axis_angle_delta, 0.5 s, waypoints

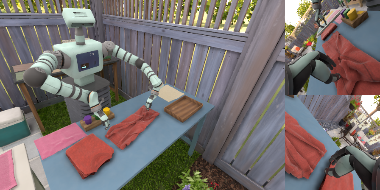R 473 -203 123, 0 0 -100, 100 -9 0, 19, tips 13 24 105, 18 55 105, 3 55 105. L 555 175 87, 0 0 -100, -8 100 0, 22, tips 13 -22 104, 18 -56 105, 3 -57 105. Base. Camera 1033 -602 775, -49 69 -53, 80 60 4

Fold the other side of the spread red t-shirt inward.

right position: 0.0 0.0 0.0; index: 0.0 0.0 0.0
left position: -7.4 -4.0 -3.5; rotation: -0.02 0.20 -0.98 1.8; gripper: 2.5; thumb: 0.0 0.2 0.0; index: 0.0 -0.2 0.0; middle: 0.0 -0.1 0.0
base: 0.0 0.0 0.0
